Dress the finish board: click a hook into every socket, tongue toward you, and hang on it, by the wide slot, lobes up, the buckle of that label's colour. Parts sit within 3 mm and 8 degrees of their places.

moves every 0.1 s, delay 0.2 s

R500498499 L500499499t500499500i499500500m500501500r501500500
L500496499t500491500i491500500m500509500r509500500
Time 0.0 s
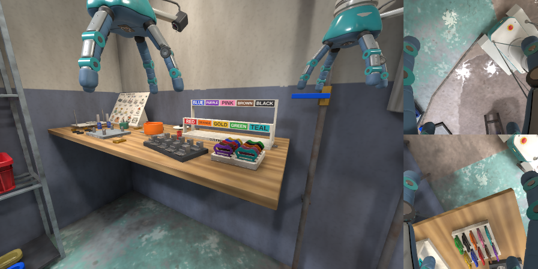C513 R568492334500600500401500517126t500427623i572500623m500572623r428500623e604449272 L470494311501600500599499483126t500573623i573500623m500427623r427500623e399454303 E509513

L500491499t500488500i488500500m500512500r512500500
L500490499t500489500i489500500m500511500r511500500
Lt500492500i489500500m500511500r511500500
Lt500494500i489500500m500511500r511500500
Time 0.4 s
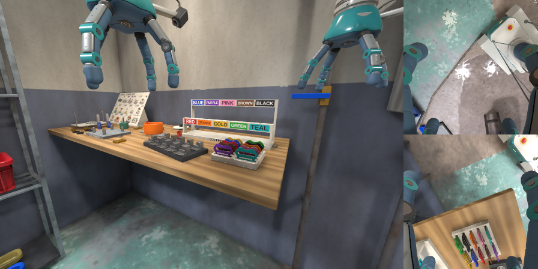C513 R568492334500600500401500517126t500427623i572500623m500572623r428500623e604449272 L470493311501600499599499483116t500565624i564500624m500436624r436500624e399453303 E509513

Lt500495500i489500500m500511500r511500500
Lt500495500i489500500m500511500r511500500
Lt500494500i489500500m500511500r511500500
Lt500492500i489500500m500511500r511500500
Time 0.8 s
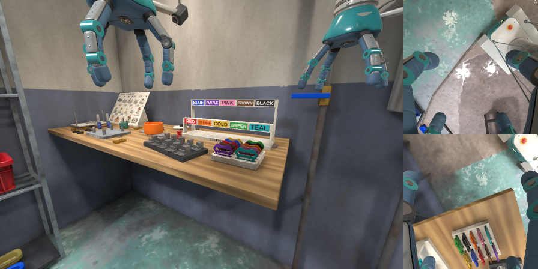C513 R568492334500600500401500517126t500427623i572500623m500572623r428500623e604449272 L470492311501600499599499483091t500554624i550500624m500450624r450500624e399453303 E509513

L500497498t500491500i488500500m500512500r512500500
R500499499 Lt500491500i488500500m500512500r512500500
Lt500491500i487500500m500513500r513500500
Lt500488499i494500499m500506499r506500499
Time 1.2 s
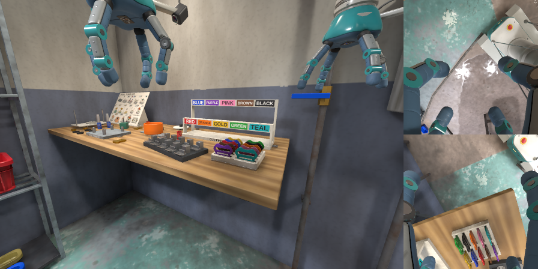C513 R568492334500600500401500517126t500427623i572500623m500572623r428500623e604449272 L470492311501600499599499483072t500546624i539500624m500461624r461500624e399452303 E509513

L499499499t500487499i494500499m500506499r506500499
Lt500488500r504500500
Lt500495499i488500497m500512497r512500497
R500498499 L500498499t500499500i499500500m500501500r501500500
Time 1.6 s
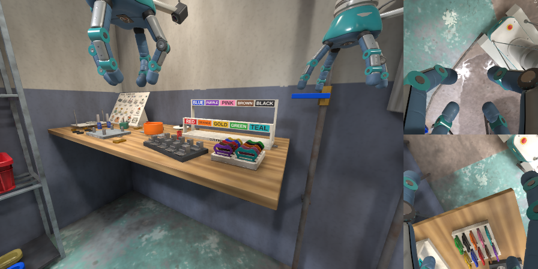C513 R568492334500600500401500517126t500427623i572500623m500572623r428500623e604449272 L470491311501600499599499483044t500530623i527500623m500473623r473500623e399452303 E509513

R500495499e501501501 L500495499t500493498i492500498m500508498r508500497e500499501
R499490499e501502502 L500491499t500481493i480500490m500520490r521500489
R499486499e500498502 L500487499t500500501i502500501m500498501r498500501e501493501
R500483498e500493501 L500483499t500506503i509500504m500491504r490500504e501490501
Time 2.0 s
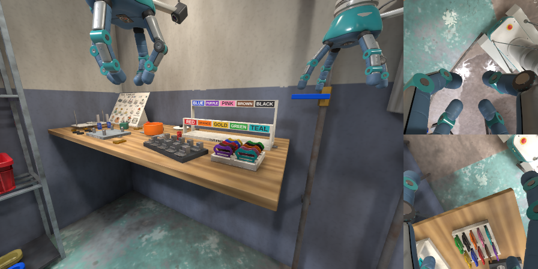C513 R568492334500600500401500517126t500427623i572500623m500572623r428500623e604451272 L470491311501600499599499483029t500523622i519500621m500481621r481500621e399454303 E509513

R500479499e500489501 L500479499e501485500
R500476499e499487501 L500476498t500503501i507500502m500493502e501482500
R500472499e498484501 L500473498e501480500
R500473499e498484501 L500473499e501480499
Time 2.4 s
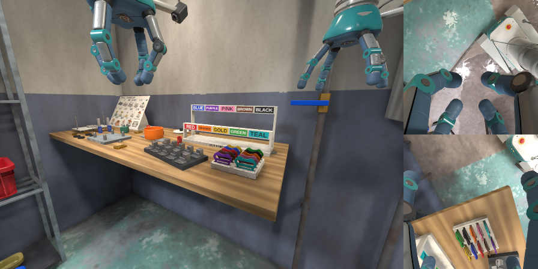C513 R568491334500600500401500517126t500427623i572500623m500572623r428500623e604456273 L470491311501600499599499483034t500524623i523500623m500477623r477500623e399456303 E509513

R500476499e499484501 L500476499e501482499
R499479499e499485500 L500479499e500483500
R499479499e499484500 L500479499e500482500
R500478499e499483500 L500478499e500481500
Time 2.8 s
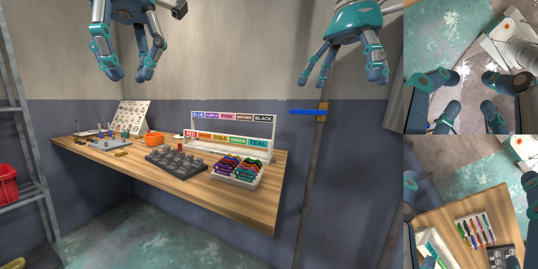C513 R569490334500600500401500517126t500427623i572500623m500572623r428500623e603457274 L470490311501600499599499483036t500525623i525500623m500475623r476500623e400456303 E509513

R500477499e499483500 L500477499e500481500
R500477499e499483501 L500477499e500481500
R500477499e499483500 L499477499e500480500
R500478499e500483500 L499479499e500481500
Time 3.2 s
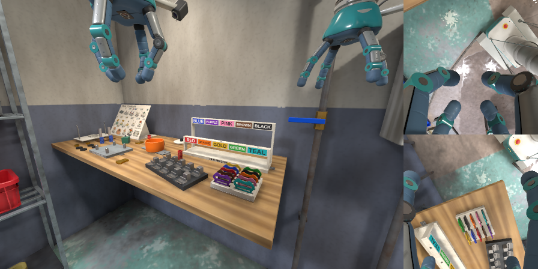C513 R568490334501600500401500517126t500427623i572500623m500572623r428500623e602460274 L470490311501600499599499483036t500525623i525500623m500475623r475500623e400458303 E509513

R500478499e500483500 L500478499e500481500
R499477499e499482501 L500477499e501480500
R499477499e499482501 L500476499e500480500
R500477499e500482500 L500477499e500480500
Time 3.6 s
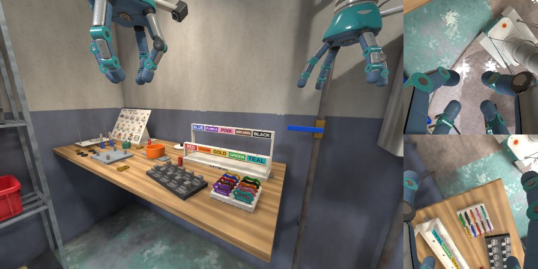C513 R569491334500600500401500517126t500427623i572500623m500572623r428500623e602462275 L470490311501600499599499483036t500525623i525500623m500475623r475500623e400459303 E509513

R500477499e500482500 L500477499e500480500
R500477498e500482500 L500478498e500481500
R500478499e500483501 L500479498e500482500
R500478499e499483501 L500478499e500481500
